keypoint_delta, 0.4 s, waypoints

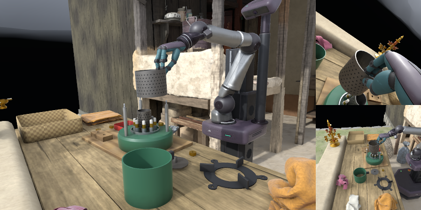R 20 29 818, -31 93 -18, -82 -36 -45, 0, tips 15 41 123, 24 52 125, 7 52 125, -10 42 56, -22 41 51. Base. Camera 347, -1 19 98, 100 4 0

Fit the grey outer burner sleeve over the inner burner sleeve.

R470574573499499501499499501t509544469i492474485m497475483r500499501l500500500 B500500500
